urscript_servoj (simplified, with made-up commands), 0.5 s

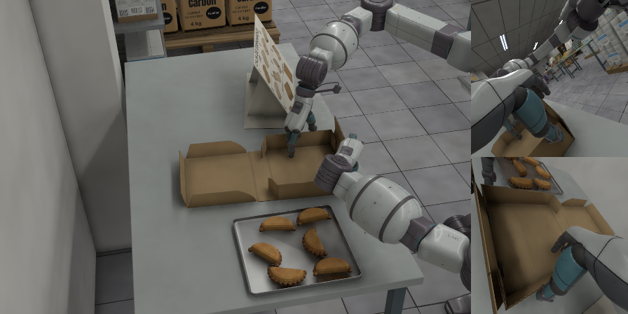R joints 137 63 -104 111 88 -59 12, 707 -263 34, -16 -12 -98, 78 59 -20, 67, tips 20 -2 153, 21 118 154, 9 54 93. L joints 108 39 -74 100 141 -66 -77, 612 -44 85, -22 -49 -84, 47 70 -53, 94, tips 24 0 154, 30 -114 155, 6 -114 155. Torso joints 289. Base. Camera 1153 1310 1195, -11 -79 -60, -98 17 -5
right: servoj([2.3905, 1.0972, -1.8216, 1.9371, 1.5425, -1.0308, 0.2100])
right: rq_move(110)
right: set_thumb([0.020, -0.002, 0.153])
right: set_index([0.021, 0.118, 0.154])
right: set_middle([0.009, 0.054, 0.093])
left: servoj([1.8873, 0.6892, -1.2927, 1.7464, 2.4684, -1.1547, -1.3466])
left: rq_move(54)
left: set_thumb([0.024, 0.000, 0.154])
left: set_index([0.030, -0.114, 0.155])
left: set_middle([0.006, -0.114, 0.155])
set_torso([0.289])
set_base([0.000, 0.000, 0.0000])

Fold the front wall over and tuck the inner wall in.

right: servoj([2.3802, 1.0629, -1.8354, 1.9136, 1.5321, -1.0573, 0.2569])
right: set_thumb([0.023, 0.000, 0.153])
right: set_index([0.021, 0.122, 0.153])
left: servoj([1.9630, 0.7547, -1.3844, 1.8437, 2.2993, -0.8843, -1.1039])
left: rq_move(100)
left: set_thumb([0.022, -0.008, 0.154])
left: set_index([0.030, -0.110, 0.155])
left: set_middle([0.006, -0.111, 0.155])
set_torso([0.290])
set_base([0.000, 0.000, -0.0001])
